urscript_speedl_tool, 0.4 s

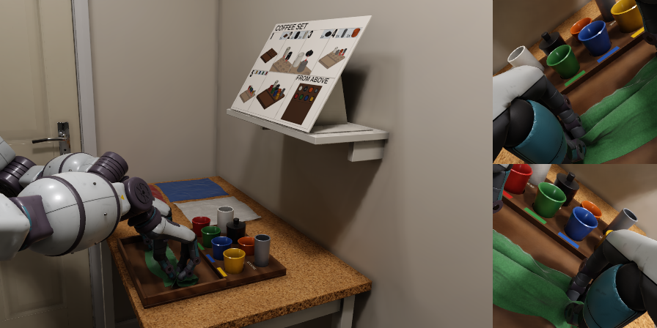R -159 535 930, 1 100 0, 85 -1 53, 0, tips 22 50 150, 30 69 154, 6 68 152. L -244 538 1093, 1 100 0, -93 1 -38, 0, tips 23 -49 151, 31 -68 154, 6 -67 154. Base. Camera 570, 1 26 97, 100 -4 0

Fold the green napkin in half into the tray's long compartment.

speedl(in_tool([-0.001, 0.009, -0.048, 0.00, 0.00, 0.00]), a=5) # right
rq_move(255) # right
set_thumb([-0.001, 0.002, 0.000]) # right
set_index([0.000, 0.000, 0.000]) # right
set_middle([0.000, -0.004, 0.001]) # right
speedl(in_tool([-0.002, -0.008, -0.052, 0.00, 0.00, 0.00]), a=5) # left
rq_move(255) # left
set_thumb([0.000, 0.000, 0.000]) # left
set_index([0.000, 0.000, 0.000]) # left
set_middle([-0.001, 0.002, -0.002]) # left
set_base([0.000, 0.000, 0.000])
